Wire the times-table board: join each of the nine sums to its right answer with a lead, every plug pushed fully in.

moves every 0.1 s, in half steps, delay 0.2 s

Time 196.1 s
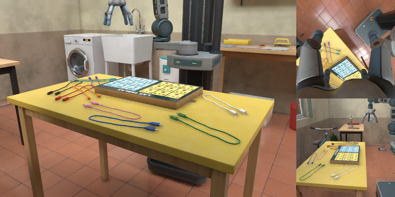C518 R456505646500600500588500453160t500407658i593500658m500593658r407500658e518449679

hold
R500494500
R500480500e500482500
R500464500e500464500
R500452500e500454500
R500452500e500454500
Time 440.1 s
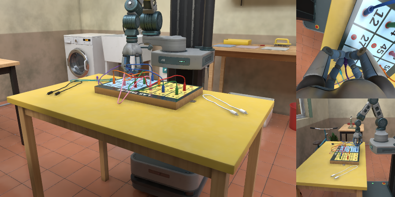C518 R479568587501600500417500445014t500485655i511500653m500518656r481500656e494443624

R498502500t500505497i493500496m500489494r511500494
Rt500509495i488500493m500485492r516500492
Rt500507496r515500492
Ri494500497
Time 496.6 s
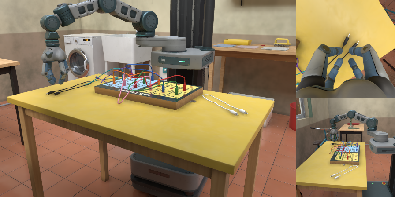C518 R392568547500600500421500561032t500474658i526500658m500526657r475500658e446481588

hold
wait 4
R500502500
hold
hold
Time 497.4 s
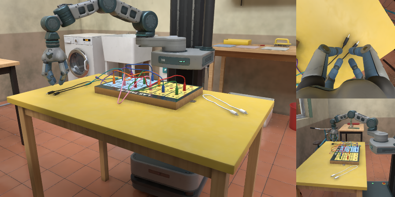C518 R392569547500600500421500561032t500474658i526500658m500526657r475500658e446481588

hold
R502502494
R503506484500498500500
R506512466500496500500
R509518453500494500500
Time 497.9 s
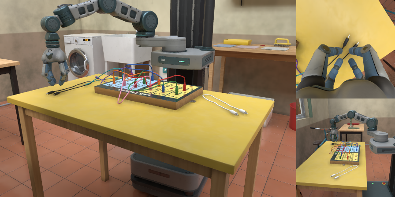C518 R392570545500600500420500560032t500474658i526500658m500526657r475500658e446481587

R507526461
R504530476500496502500
R501526490
R502518496
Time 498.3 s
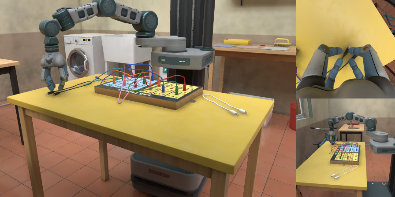C518 R393574538500600500419500558032t500474658i526500658m500526657r475500658e446485581

R500512500
R500512500
R500512500
R500510500t500505500i494500500m500495500r506500500
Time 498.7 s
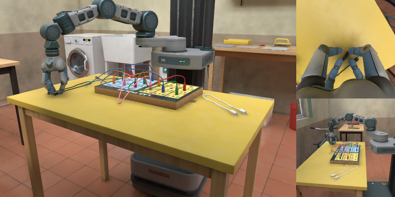C518 R393578537500600500418500557032t500474658i526500658m500526657r475500658e446487580

hold
Rt500505500m500495500r506500500
Rt500505500i498500499m500495500r500500499
Rt500505500m500497500
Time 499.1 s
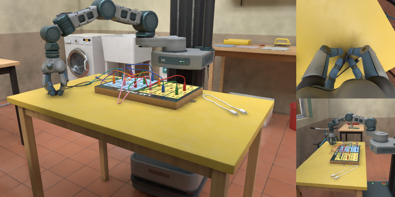C518 R393579537499600500418500557024t500478658i523500658m500522658r478500658e446488580

R500500500t500503498i493500497m500495497r507500497
R500496500t500505496i487500494m500489494r514500494
R500492500t500508495i481500491m500483491r520500491
R500486500t500507496i483500492m500484492r518500491
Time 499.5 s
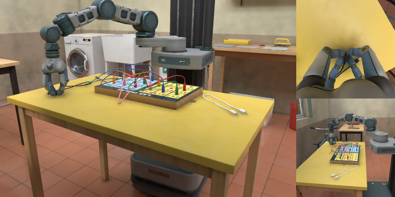C518 R393579537500600500418500557017t500483657i521500657m500519657r479500657e446488580

R500484500i488500494
R500482500i491500496
R500478500i492500496r517500492
R500478500r517500491
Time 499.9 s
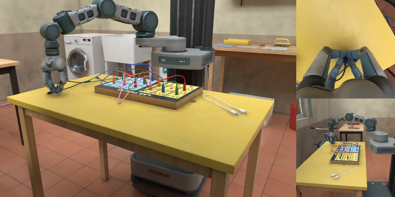C518 R393576537499600500418500557011t500487654i513500654m500516656r483500656e446486580

Rm499486492
R500496498m499486492
Rm499486492
Rm499486492
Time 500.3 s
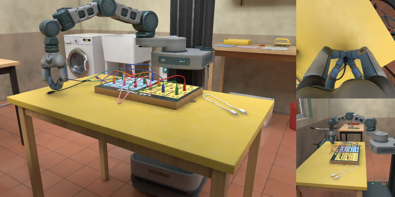C518 R393573537499600500418500557010t500487654i513500654m500516656r483500656e447485580

Rm499486492
R500498502m499486492
R500492502500500498500m498486492
R502480500m498486492
R506456500500498500500m498486492e507480508
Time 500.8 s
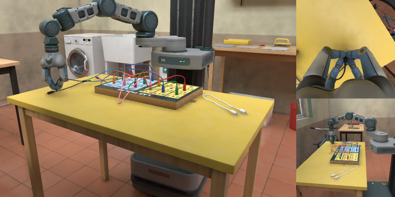C518 R393573537499600500418500557010t500487654i513500654m500516656r483500656e447485580

R516432503502494502500m498486492r518500490e519462513
R545412513502482506500i493500496m498486492e542430529
R578406521503470510500m498486492
R604406529505462514500t499503499m497485492
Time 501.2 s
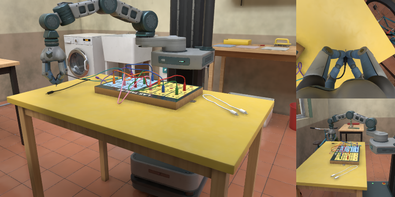C518 R396562538499600500416499554010t500487654i513500654m500516656r483500656e451476584

R621414534509456515500m497485492
R627438534511452515500m497485492
R627464536513452515500t499504498m497485492
R625486538515454515500t499504498i493501497m497485492
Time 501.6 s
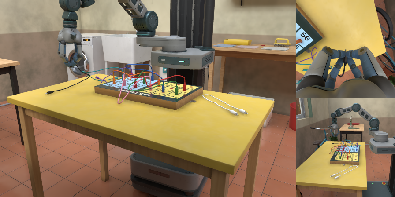C518 R418543544487599502405487528010t500487654i513500654m500516656r483500656e472455597

R627498538515454515500t499504498m497485492
R627502536517454513500t499503498m497485492
R625504536519454513500m497485492
R623506536521454513500i494501497m497485492r519501490
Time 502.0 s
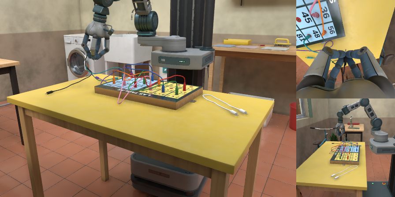C518 R441540551476597504403476497010t500487654i513500654m500516656r483500656e486446605

R621512536521456515500t499503499i494501497m496485492
R613528534521460513500t499503499i494501497m496485491r518501490e548498503
R598546529519464511500t499503499i494501497m496485491r518501490e541506483
R568564521514476505500t499503498i494501497m496485491r518501490e527510462
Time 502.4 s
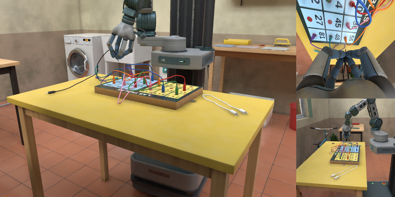C518 R469542559462592507415468458010t500487654i513500655m500516656r483500656e501441611

R535574510508488501500t499503498i494501497m496485491r518501490
R512574503504496500500t499503499m496485492r518501490
R504564502t499503499m496485492r518501490
R500544500t499503499i495501498m496485492r518501490
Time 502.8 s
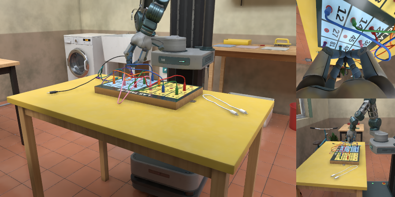C518 R481554563457590508424469444010t500487654i513500655m500516655r483500656e505443605

R500522500t499503498m496485491
R500508500t500505498i488500494m500486493r517500492
hold
R500502500t500505498
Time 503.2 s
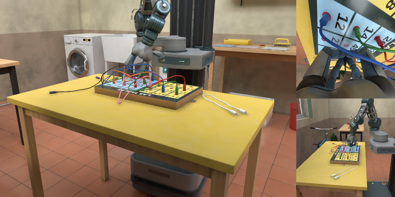C518 R481564563457590509424469443010t500487654i513500655m500516656r483500656e507447598

Rt500505497m500485492
R500500500r518500491
Ri489500494
Rt500505498
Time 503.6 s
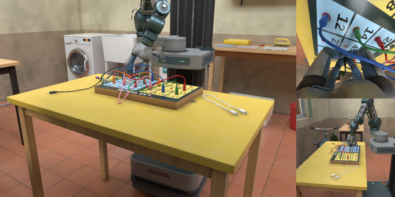C518 R481564563457590509424469443010t500488654i512500654m500516656r483500657e507448598

hold
hold
R504506498
R508512497i489500494
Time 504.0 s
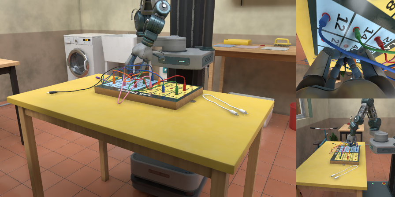C518 R481564563457590509424469443009t500488654i512500654m500516656r483500657e507448598

R504514498
R498512500e499502484
R492510501m500484492e495500486
R492508501e497504490
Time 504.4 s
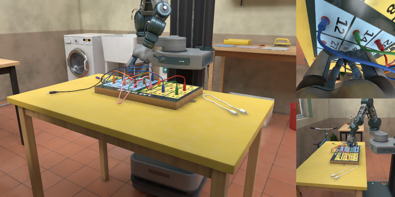C518 R482567563457590509424469443009t500488654i511500654m500516656r483500657e508449596

R494508502e500506494
R496506502e500502494
R498506500
R502504500500500498500
